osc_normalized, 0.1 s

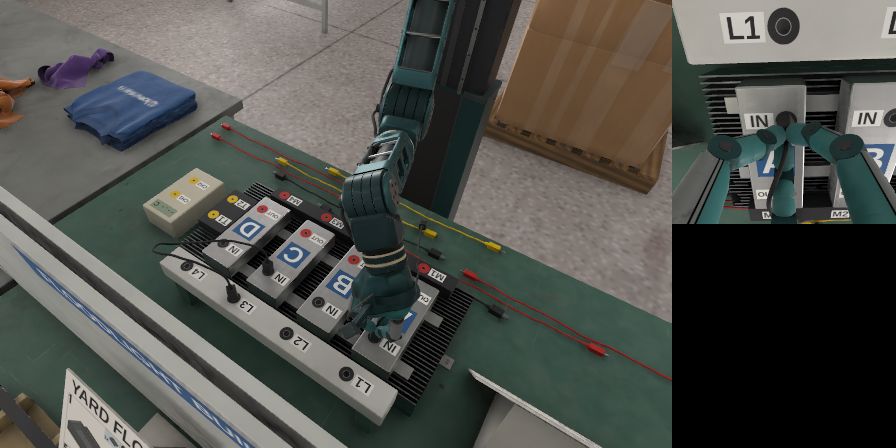R 561 195 147, 0 0 -100, -52 -85 0, 4, tips 0 -7 153, 10 6 153, -11 6 154. Base. Camera 890 317 769, -56 -37 -74, -57 82 3

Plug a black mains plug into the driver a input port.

[0.000, -0.001, 0.007, 0.000, 0.000, 0.000, 0.41, 0.000, 0.000, 0.000, 0.000, 0.000, 0.000, 0.000, 0.000, 0.000, 0.000, 0.000, 0.000]
